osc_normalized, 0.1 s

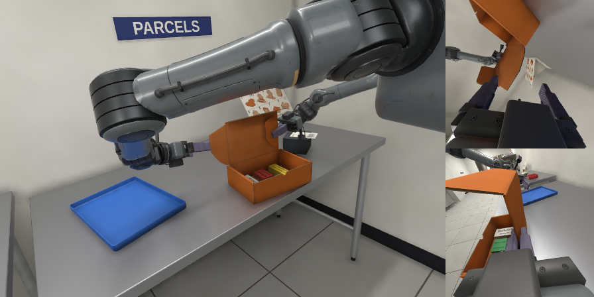R 581 44 154, -20 95 -24, 98 19 -4, 8. L 537 369 176, 37 -89 -25, 80 45 -40, 88. Base. Camera -260 565 490, 88 -32 -36, -37 -92 -9

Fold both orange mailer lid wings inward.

[0.000, 0.000, 0.000, 0.000, 0.000, 0.000, 1.00, 0.093, 0.032, -0.047, 0.093, -0.162, 0.021, -1.00, 0.000, 0.000, 0.000]
